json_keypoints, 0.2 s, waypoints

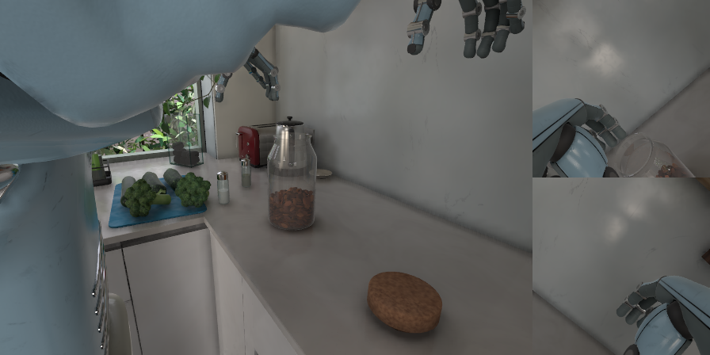R 548 -49 426, 0 0 -100, 100 0 0, 108, tips 16 23 126, 25 155 127, 7 155 127, -11 156 122, -28 156 103. L 412 312 355, -1 1 -100, -100 3 1, 108, tips 16 -23 126, 25 -155 127, 6 -155 127, -11 -156 122, -28 -156 103. Camera 134 -313 380, 44 85 -31, 89 -46 -1
{"right": {"points": [548.0, -49.2, 545.8, 483.9, -49.4, 425.9, 611.9, -49.4, 425.8], "thumb": [16.1, 22.8, 126.3], "index": [24.9, 155.3, 127.3], "middle": [6.5, 155.1, 127.3], "ring": [-11.4, 155.8, 122.5], "little": [-28.0, 155.9, 103.0]}, "left": {"points": [413.0, 311.3, 475.4, 348.3, 314.1, 355.9, 476.2, 310.5, 355.0], "thumb": [16.1, -22.9, 126.4], "index": [24.9, -155.2, 127.3], "middle": [6.5, -155.1, 127.3], "ring": [-11.4, -155.8, 122.5], "little": [-28.0, -155.7, 103.1]}}

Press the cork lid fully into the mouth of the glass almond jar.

{"right": {"points": [547.9, -49.5, 546.0, 483.8, -49.7, 426.0, 611.8, -49.6, 425.9]}, "left": {"points": [426.6, 264.7, 450.0, 362.5, 270.1, 330.2, 490.0, 259.1, 329.7]}}
